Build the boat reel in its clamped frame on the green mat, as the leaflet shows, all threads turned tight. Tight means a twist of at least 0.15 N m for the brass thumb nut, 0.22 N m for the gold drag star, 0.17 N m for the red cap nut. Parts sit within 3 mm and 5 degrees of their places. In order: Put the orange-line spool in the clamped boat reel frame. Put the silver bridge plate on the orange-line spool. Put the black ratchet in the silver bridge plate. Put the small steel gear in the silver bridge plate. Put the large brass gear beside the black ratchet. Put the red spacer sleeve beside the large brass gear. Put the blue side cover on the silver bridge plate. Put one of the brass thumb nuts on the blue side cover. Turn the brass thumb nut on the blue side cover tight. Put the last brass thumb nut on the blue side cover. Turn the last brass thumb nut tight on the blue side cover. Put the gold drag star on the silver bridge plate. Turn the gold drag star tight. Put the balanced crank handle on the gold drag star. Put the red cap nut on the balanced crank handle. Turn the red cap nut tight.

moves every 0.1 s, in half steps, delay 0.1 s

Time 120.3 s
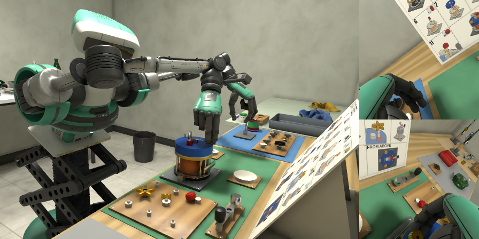C515 R525559430501600500472501404014t514531624i523560624m505561625r490543556l478541551e451514428 L558554483500600499411501545029t515476624i524431625m506431625r490460566l478460559e512521576

R498500499500512500500t500499500i499502500m500502500
Rt500499500i499503500m500503500
hold
Ri500502500
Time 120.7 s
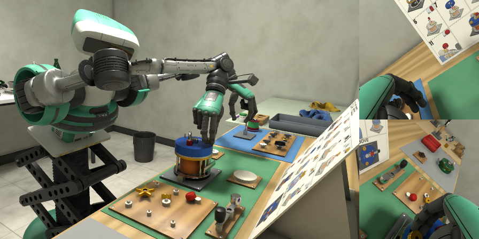C515 R525559430501600500458501409020t514528624i523562625m505563625r490543556l478541551e454514432 L558554483501600499411501545029t515476624i524431625m506431625r490460566l478460559e512521576

R498500499502486501500i501500500
R499500502502446501500t501500499
R499500502500408500500i500499500
R497498501500394500500
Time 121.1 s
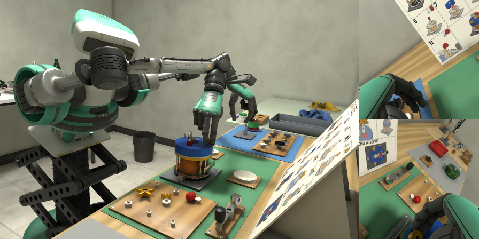C515 R525559430501600501475501403021t514528624i523563624m505564625r490543556l478541551e451513427 L558554483500600499411501545029t515476624i524431625m506431625r490460566l478460559e512521576

R497498503500394500500
R499498504500394500500t500499501i501503501m501502501r500499503l500499502
R501498503500394500500t501504500i500499500m501498499r500498509l501498508
R499498502502394501500t501511498i500496499m500495498r500498506l501498505
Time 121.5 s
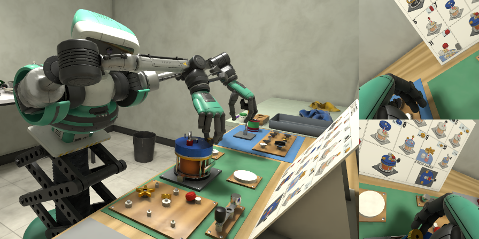C515 R525559430500600500552501415022t515527623i523564625m506564625r490543557l478541551e438510409 L558554483500600499411501545029t515476624i524431625m506431625r490460566l478460559e512521576

R497498501502394501500t500500501i500502500m500501500e442532437
R500500500503394499500r500500502l500500502
R500500500503394499500m501503501
R500500500502396501500e487544478
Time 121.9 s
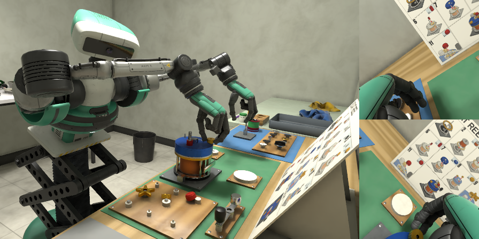C515 R525559431499600500598501478021t515529624i524565625m506565625r490541563l478539557e426517396 L558554483500600499411501545029t515476624i524431625m506431625r490460566l478460559e512521576

R501500498502398501500r500500502l501500501
R500500500502396501500
R500504500502394501500
R501502498502394501500m499499500
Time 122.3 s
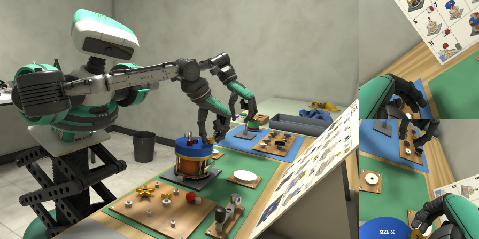C515 R525559431499600500585501553024t515527625i524566625m507566625r490541566l479539559e428527394 L558554483501600499411501545029t515476624i524431625m506431625r490460566l478460559e512521576

R500500500500396500500t500505500i500498500m499496500
R499500502500408500500t500506500i500496500m500495500
R501500503500422500500t500506500m500495500
R501500503499436502500t500501499i500496500m500496499
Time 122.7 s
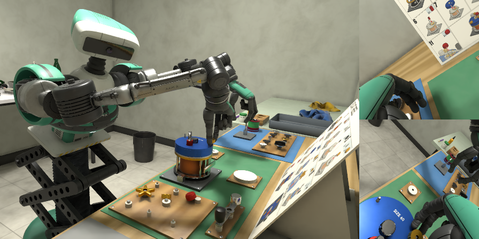C515 R525559430500600501526500597020t515529625i524565625m506563626r490541566l479539559e443531406 L558554483501600499411501545029t515476624i524431625m506431625r490460566l478460559e512521576

R499500502i500496500m500500499
R499500502497504501500t500517494i499495498m500494497r500500499l500500499
R499500497496544499500t502532488i498490496m500489495r500500497l500500497e457506432
R498498499498570499500t503535486i498488495m499486494
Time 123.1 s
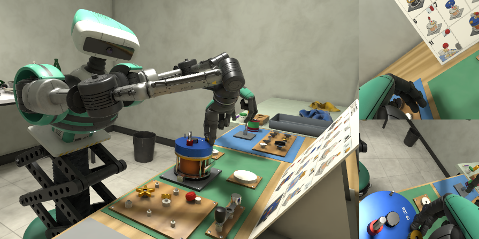C515 R525559431499600501501499600017t516529625i524561625m506561625r490541566l479539559e450530415 L558554483500600499411501545029t515476624i524431625m506431625r490460566l478460559e512521576

R497498501501586498500t502529489i498489496m499487495r500500497
R499498502501602498500t503531487i498487495m499485493r500500497l501501498e418492424
R499496502501610498500t504533486i497486495m499484493l501501498
R499496502501608498500t504535484i497485494m499483491r500500497l501501498
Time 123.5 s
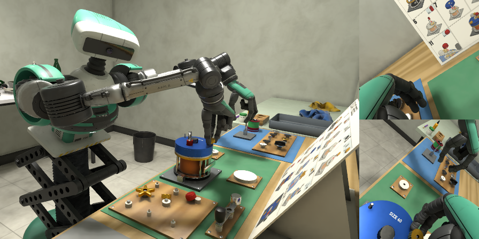C515 R525559430500600500560500580014t515532624i524561625m506561625r490541562l479539556e434530397 L558554483500600499411501545029t515476624i524431625m506431625r490460566l478460559e512521576

R501498503500604500500t504534485i497486495m499483492l500500498e461454485
R501498503500602500500t503532486m500484492r500501497l500500498
R501496503501602498500t503531487i498487495m500485493l500500498
R501498503501606498500t503530488r500501497l500501498e519448529
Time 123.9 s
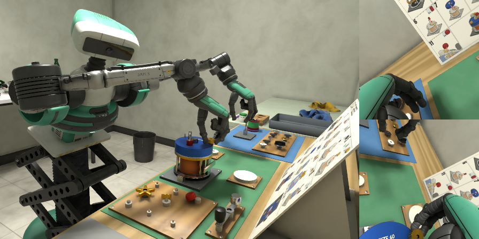C515 R525559430499600500599501514014t515532624i523561625m505561625r490541559l479540553e424521393 L558554483501600499411501545029t515476624i524431625m506431625r490460566l478460559e512521576

R501498503500612500500t503529488i499488495m500486493
R502498501500616500500t502528489r500501498e557456564
R502498501500618500500i498489496l500501499
R500498500500618500500r500502499e572482585
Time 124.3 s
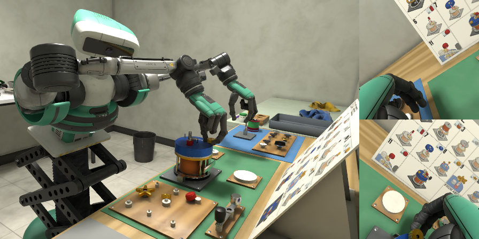C515 R525560430500600501578501437014t515532625i524560624m506561625r490542556l478541551e432511402 L558554483501600499411501545029t515476624i524431625m506431625r490460566l478460559e512521576

R500498500499618502500t503528489m499486494
R501498498499618502500
R501498498502616501500t503525491i499491497m499488495
R498498499502588501500t501512497i500496499m500494498
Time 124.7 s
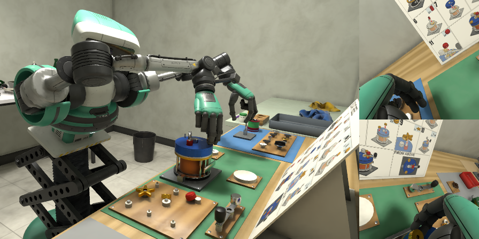C515 R525559430501600501502501400014t515531625i523560624m506561625r490543556l478542551e447511420 L558554483501600499411501545029t515476624i524431625m506431625r490460566l478460559e512521576

R496500499501548503500t501500500i500501500m501500500e525510548
R496500499501520503500t501499500i500502500m501501500
R497500501t501499500i500503500m501502500
Rt501500499i500503500m500503499
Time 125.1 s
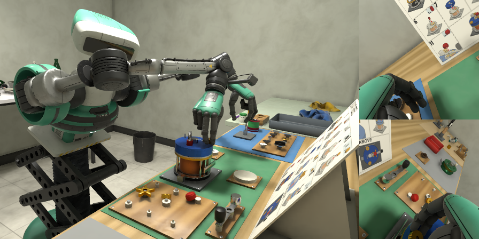C515 R525559430502600501460501409018t514528625i524561625m506562625r490543556l478542551e453514431 L558554483501600499411501545029t515476624i524431625m506431625r490460566l478460559e512521576

Rt500499499i500503500
Ri500501500m500502500
R499498502500470500500t501499500i500499500
R499496502500426500500
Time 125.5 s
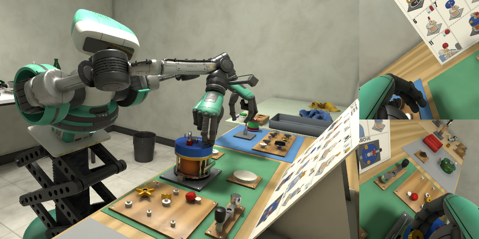C515 R525559430501600501459502409023t514527624i524564625m506565625r490543556l478542551e453515431 L558554483500600499411501545029t515476624i524431625m506431625r490460566l478460559e512521576

R497496501500400500500i500500501r500498503l500499501
R497498501500394500500i500501501r500499503l501498505e438476416
R499498502500394500500t500501500i500502501m500501500r500498507l500498504
R499498504500394500500r500499504l501499506
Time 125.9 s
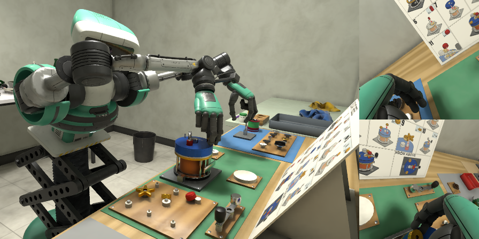C515 R525559430500600501524501403023t515527625i524564625m506565625r490542558l478541552e443510416 L558554483500600499411501545029t515476624i524431625m506431625r490460566l478460559e512521576

R499498502500394500500i500501500r500497504l500499504
R497500501500394500500r500498503l501499504
R498500499502392501500r500499503l500500502
R500500500502392501500e461544455
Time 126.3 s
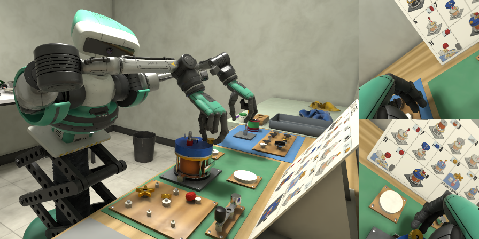C515 R525559431500600500587500450023t515527625i524565626m506566625r490539563l479539558e430514400 L558554483501600499411501545029t515476624i524431625m506431625r490460566l478460559e512521576

R501500498503396499500l500500501
R501500498503398499500r500501501
R501502498502396501500
R500502500501394503500
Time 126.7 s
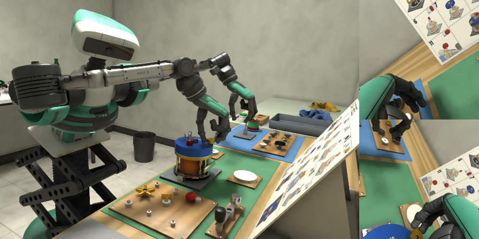C515 R525559431500600500596500527023t515527625i524565626m506566625r490540565l479539560e425524393 L558554483501600499411501545029t515476624i524431625m506431625r490460566l478460559e512521576

R500502500502394501500e559530535
R500502500502394501500t500501500i500499500
R499500502500402500500t500506500i500494500m500495500
R499502502500416500500
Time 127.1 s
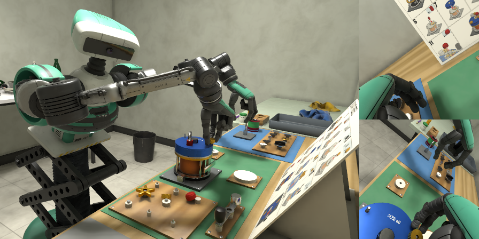C515 R525559430500600500549500587023t515528625i524565626m506566625r490540566l479539560e437531400 L558554483501600499411501545029t515476624i524431625m506431625r490460566l478460559e512521576

R502500501500426500500t500501500i500495500m500495500
R500500500497450501500t499507498i499496499m500498499
R499500502497484501500t500521493i498490496m500492496r500500498l500501498
R500500500497520501500t502534486i497485494m499488494r500500497l501500497
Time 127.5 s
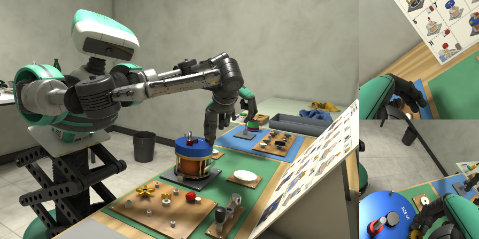C515 R525559431500600501498499600018t516528625i524561626m506561625r490540566l479539560e450530416 L558554483501600499411501545029t515476624i524431625m506431625r490460566l478460559e512521576

R500498500498554499500t502527490i498488496m499491496e447508426
R497498501498574499500r500500497l501501497
R497498501501590498500t503526490i498488495r500500497l501500497
R499498502501606498500t503524491e418490428
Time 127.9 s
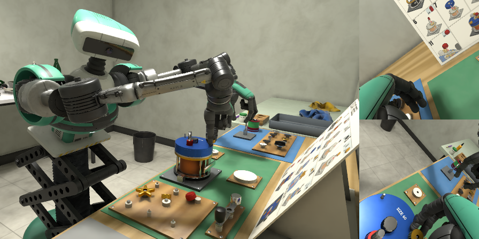C515 R525559430499600499530501595015t514531624i524560626m505561624r491540563l479539557e441531404 L558554483501600499411501545029t515476624i524431625m506431625r490460566l478460559e512521576

R499498502501610498500t503522492i498490496m500493497r499500497l500500498
R499496502501606498500t504524491i498489496m500492496l500500498
R501496503501602498500t505529488i497486495m500489495r500501497l500500498e466450489
R501496503503602499500t505531487i497484494m500487494r500501498l500501498
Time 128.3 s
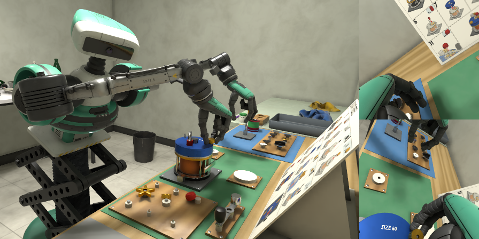C515 R525560430499600500589501546015t514532624i524560625m505561625r490540559l479540554e426527393 L558554483500600499411501545029t515476624i524431625m506431625r490460566l478460559e512521576

R501496503502604501500r500501498
R501496503500608500500r499501499e527448536
R501496503498614499500
R501496503500618500500t506529488i496486495m500488495r500501499l500501499e558458567
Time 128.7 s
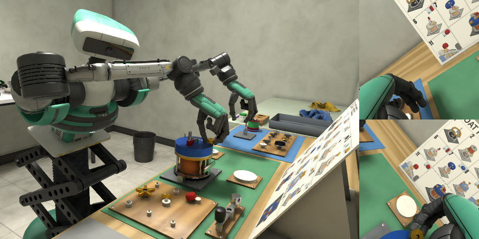C515 R525560430500600501595501470014t514532624i525560625m506561624r490541557l479541552e427516396 L558554483500600499411501545029t515476624i524431625m506431625r490460566l478460559e512521576

R502498501500618500500
R500496500499618502500t506527489i497487495m500489495r500502499e575488589
R500498500499620502500
R500498500499620502500t504526490i498487495m499490496e572520598
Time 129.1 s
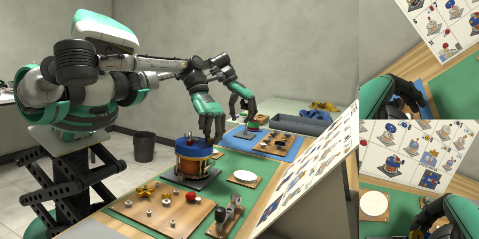C515 R525560430501600502538501408014t515531624i523560625m506561625r490542556l478542551e440510412 L558554483501600499411501545029t515476624i524431625m506431625r490460566l478460559e512521576

R498498499501612503500t503520493i498491497m499493497
R496498500501576503500t501507498i499497499m500497499e541520571
R496498500501538503500t500499500i500501500m501500500r500499500 Le501500498
R496498500499516502500i500502500m501501500e510500523
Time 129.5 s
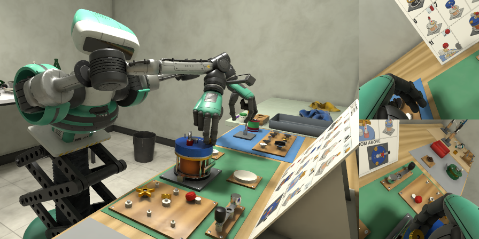C515 R525559430501600501464501407015t515531624i524560625m506562625r490543556l478542551e453514429 L558554483500600499411501545029t515476624i524431625m506431625r490460566l478460559e512520576

Rt500499500i500502500m500502500
Rt500499500i500503500m500503500
Rt500498500i500503500m500503500
Rm500501500
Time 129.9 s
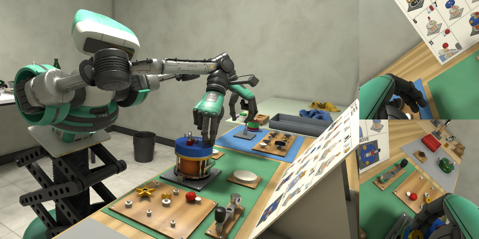C515 R525559430501600500458501409020t515528625i524562625m506564625r490542556l478542551e454514432 L558554483500600499411501545029t515476624i524431625m506431625r490460566l478460559e512521576

hold
R501500503502476501500i500501500r500500502l500499501
R501500503500432500500r500499504l500499504
R498498499501402498500t500501500l500499503
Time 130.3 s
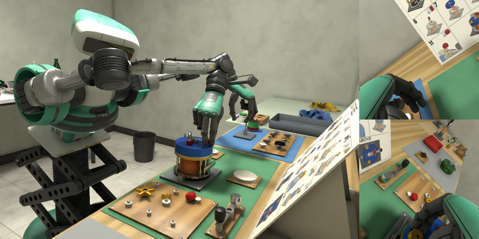C515 R525559430500600501464501407024t515527625i524565625m506565625r490542556l478541551e453514431 L558554483500600499411501545029t515476624i524431625m506431625r490460566l478460559e512521576

R496498500501392498500
R497498501500392500500r500500502l500500502
R499498502500394500500m500501500
R499498502500394500500r500500502
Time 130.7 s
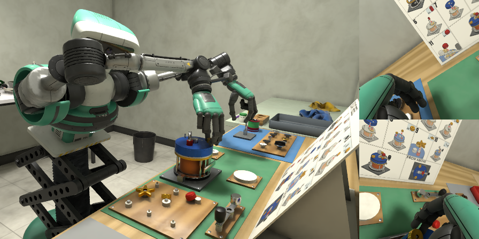C515 R525559430500600501540501408023t515528625i524565625m506565625r490541560l478540554e440509412 L558554483500600499411501545029t515476624i524431625m506431625r490460566l478460559e512521576

R499498502500392500500r500500502l500500502
R500498500502392501500r500500502e446536441
R500500500502394501500r500500502
R500500500502394501500r500500502l501500501
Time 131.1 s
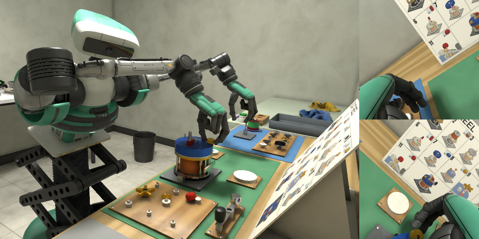C515 R525559431499600500594501466023t515528625i524565625m506566625r490541563l478540557e428515397 L558554483500600499411501545029t515476624i524431625m506431625r490460566l478460559e512521576

R499500497503396499500r500500502l501500501e493548480
R500500496503398499500
R501502498502398501500r500499501l500500501
R502504501501396503500r500499501l500499501
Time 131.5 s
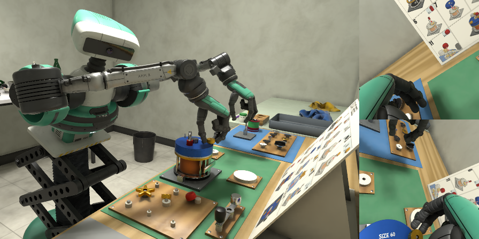C515 R525559430500600500591500542023t515528625i524565625m506566625r490541565l478540558e426525393 L558554483501600499411501545029t515476624i524431625m506431625r490460566l478460559e512521576

R502502501502394501500
R499500502500400500500t500506500i500495500m500496500l501499501e575504567
R499500502500414500500
R500500500500426500500t500501500i500495500m500496500
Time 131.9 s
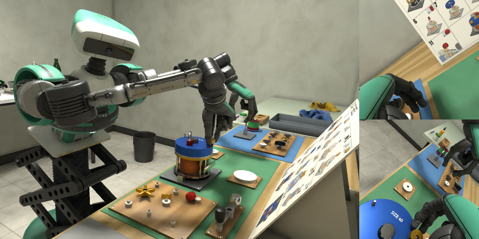C515 R525559430500600500536500593022t515528625i524565625m506565625r490540566l478539559e440531403 L558554483501600499411501545029t515476624i524431625m506431625r490460566l478460559e512521576

R500502500499440502500t500503499i500499500
R501500503497470501500t500517495i498493498m500494498r500500499l500500499
R500500500497504501500t501530488i497487495m499489495r500500497l500500497
R500500500498540499500t503539482i497483493m499485492
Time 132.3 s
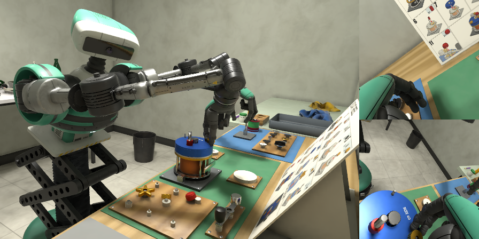C515 R525559431500600501495499600017t517529625i524561625m506561625r490540566l479539559e451529418 L558554483500600499411501545029t515476624i524431625m506431625r490460566l478460559e512521575

R500500500498568499500t503536484m499486493r500500497e434512409
R499498502498582499500t503533486i498485494m500487494r500500497l501501498
R499498502498594499500t502527489i498488495m500489495l501501498
R499498502501602498500t502525491i498489496m500490496r500500497l501501498e424484437
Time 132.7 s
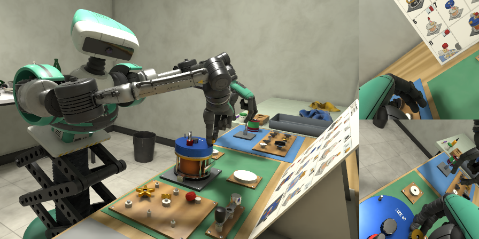C515 R525559430499600500537501593014t516532625i524559625m506561624r490540562l479539556e440531403 L558554483500600499411501545029t515476624i524431625m506431625r490460566l478460559e512521576

R499498502501604498500t502526490r500500497l500500498
R499498502501602498500t502527489i497489496m499489495l500500498
R501498503501600498500t503526490m499489495r500501497l500500498e471452493
R501498503501600498500t503524491i497490496m499490495l500501498 Le498494499
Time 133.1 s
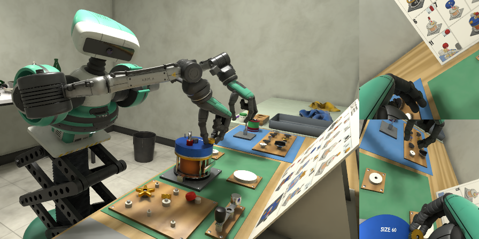C515 R525560430499600500591501541014t515532624i524560625m506561625r490540559l479540553e426525393 L558554483500600499411501545029t515476624i524431625m506431625r490460566l478460559e512521576

R502498501501602498500t503525491i498489496
R500498500500604500500m500489495r499501499
R500498500502606501500t503527490i498488496l500501499e545456551
R502498501500606500500
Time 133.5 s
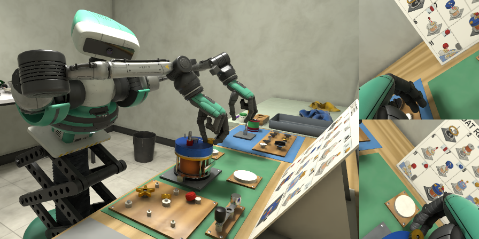C515 R525560431500600501594500467014t516532624i524560625m505562625r490541557l479541552e427515397 L558554483501600499411501545029t515476624i524431625m506431625r490460566l478460559e512521576

R500498500500606500500t503526490r500502499e561474570
R500498500500606500500
R500498500499606502500t503524491e565498582
R498498499499604502500
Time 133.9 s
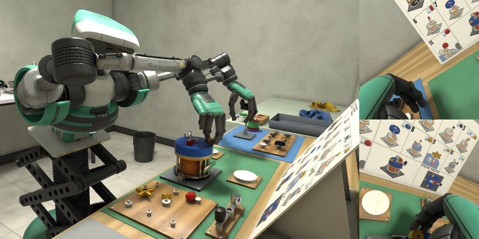C515 R525560431501600502543501410014t516532625i524560625m506562625r490543556l478542551e439509411 L558554483500600499411501545029t515476624i524431625m506431625r490460566l478460559e512521576

R498498499500604500500
R498498499502592501500t502514496i499493498m500494498
R497500501501558503500t500503500i500499500m500499500
R497500501499526502500t500499500i500501500m500501500e512506530
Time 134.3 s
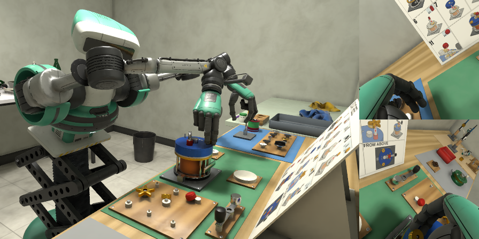C515 R525559430501600501470502405015t516532625i524560625m506562625r490543556l478542551e452514428 L558554483500600499411501545029t515476624i524431625m506431625r490460566l478460559e512521576

R497500501500508500500t500499500i500501500m500502500
Rt500499499i499502499m500502499
Rt500498500i499502500m500503500
Rt499497500i499503500m500502500
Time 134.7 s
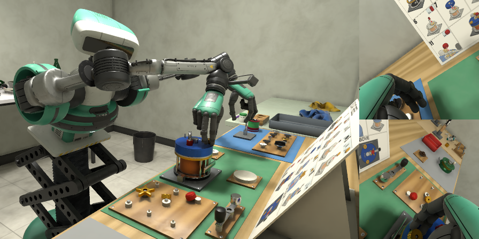C515 R525559430501600501458501409019t516529625i524563626m506564625r490543556l478542551e454515432 L558554483501600499411501545029t515476624i524431625m506431625r490460566l478460559e512520576

R500498500500484500500t499497499i500503500
R501498498500442500500i500503500
R501498498499406497500t500499500
R500498500499394497500r500499502l500499501
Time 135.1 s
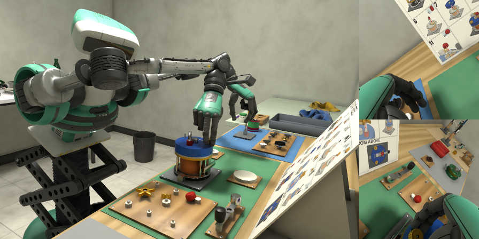C515 R525559430500600501477501403025t515526624i524566625m506565625r490543556l478542551e451513427 L558554483500600499411501545029t515476624i524431625m506431625r490460566l478460559e512520576

R499498504500394500500t500501500r500498504l500498504
R499498504499394502500t500501500r500499503l500499503
R499498502500392500500r500498506l501499506
R497500501502392501500m500501500r500499505l501499504e435526428
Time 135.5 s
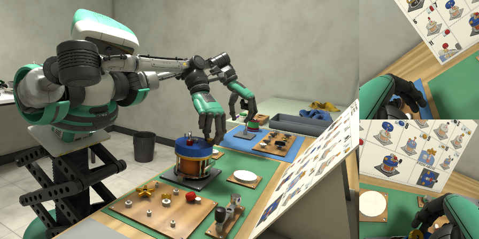C515 R525559431500600500554500416025t515526624i524566625m506565625r490542559l478540554e438511408 L558554483500600499411501545029t515476624i524431625m506431625r490460566l478460559e512520576

R497500501502394501500t500501500r500499505l501499504
R500500500502394501500r500500502l500499502e455542451
R498500499502394501500r500500502l500500502
R499500497503396499500
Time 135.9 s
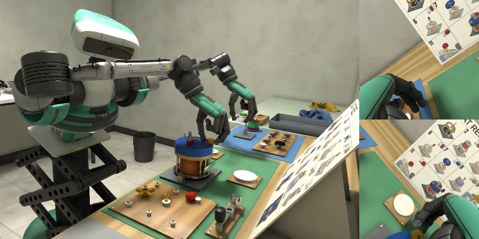C515 R525559431499600500598501481025t516527624i524566625m506566625r490540564l479539558e426518395 L558554483500600499411501545029t515476624i524431625m506431625r490460566l478460559e512520576

R501500498503398499500
R501502498502398501500e531542510
R500502500500396500500
R500500500500394500500
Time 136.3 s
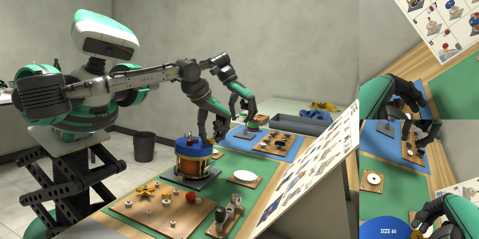C515 R525559431499600500583500555024t516527624i524566625m506566625r490540566l478539560e428528394 L558554483501600499411501545029t515476624i524431625m506431625r490460566l478460559e512521576

R500500500502396501500
R499502502502410501500e572492575
R500502500499424502500
R501500498497434501500t499500500
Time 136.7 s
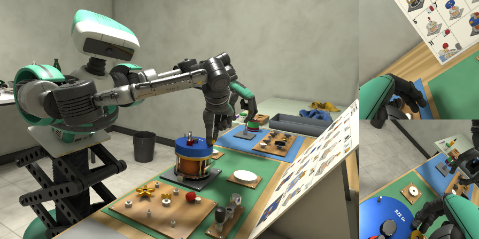C515 R525559431500600501524499597024t516527624i524566625m506566625r490540566l478539560e443531406 L558554483501600499411501545029t515476624i524431625m506431625r490460566l478460559e512520576

R499502502497460501500
R499500502497486501500
R499500497
hold
